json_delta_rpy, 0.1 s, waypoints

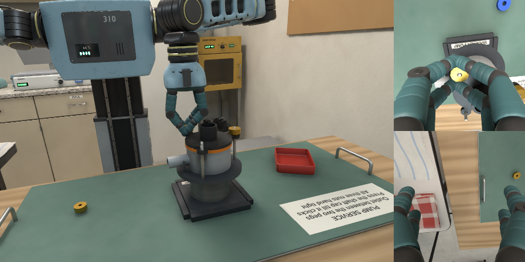R 471 -234 242, 0 0 -100, 0 100 0, 112, tips 19 -66 131, 19 66 131, -19 66 131, -19 -66 131. L 454 207 156, 0 0 -100, 1 100 0, 0, tips 19 1 128, 19 -7 132, -19 -8 132, -19 -1 127. Base. Camera 966 146 322, -93 15 -33, 17 98 -4

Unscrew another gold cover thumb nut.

{"right": {"position": {"x": 0.7, "y": -0.2, "z": -0.8}, "rotation": {"roll": 0.0, "pitch": -0.1, "yaw": 0.0}}, "left": {"position": {"x": -0.8, "y": 0.4, "z": 0.2}, "rotation": {"roll": -0.2, "pitch": -0.4, "yaw": 23.0}, "thumb": {"thumb_x": -1.1, "thumb_y": -1.0, "thumb_z": -2.0}, "index": {"index_x": 0.0, "index_y": 14.9, "index_z": -9.9}, "middle": {"middle_x": 0.0, "middle_y": 15.7, "middle_z": -10.9}, "ring": {"ring_x": 0.0, "ring_y": -5.2, "ring_z": -4.1}}, "base": {"forward": 0.1, "left": -0.1, "turn_left": 0.0}}
